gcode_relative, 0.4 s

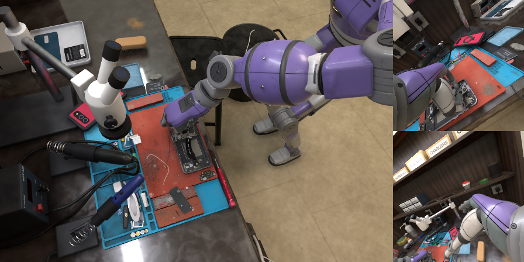R 547 -156 327, 21 85 -47, 98 -17 13, 96, tips 15 -12 123, 21 106 124, 4 106 125, -13 107 122. L 589 210 22, -2 0 -100, -100 6 2, 6, tips 18 -32 107, 18 -61 108, 6 -44 63, -10 -43 56. Camera 692 598 676, -18 -48 -86, -95 32 1

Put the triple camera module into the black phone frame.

T2 G91 G1 X0.4 Y1.4 Z-4.5 A-0.6 B0.5 C0.3 S0.0
